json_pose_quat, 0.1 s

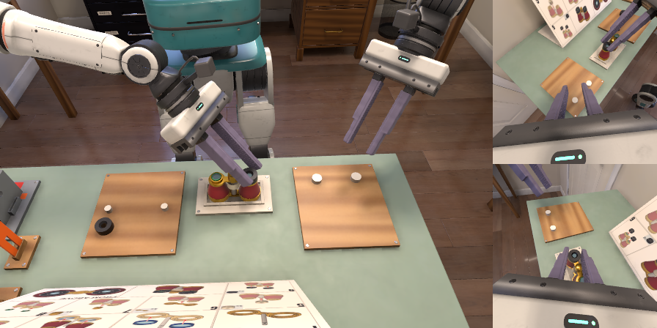R 504 57 77, 36 58 -73, 85 -52 1, 31. L 495 265 117, 41 -46 -79, -74 -67 0, 34. Base. Camera 890 24 559, -64 5 -76, 11 99 -3
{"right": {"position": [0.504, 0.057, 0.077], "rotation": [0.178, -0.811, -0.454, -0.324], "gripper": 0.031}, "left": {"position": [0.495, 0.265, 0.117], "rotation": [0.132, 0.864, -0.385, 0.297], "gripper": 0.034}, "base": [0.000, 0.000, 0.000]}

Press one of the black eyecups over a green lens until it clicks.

{"right": {"position": [0.504, 0.057, 0.076], "rotation": [0.176, -0.814, -0.455, -0.315], "gripper": 0.041}, "left": {"position": [0.496, 0.265, 0.117]}}
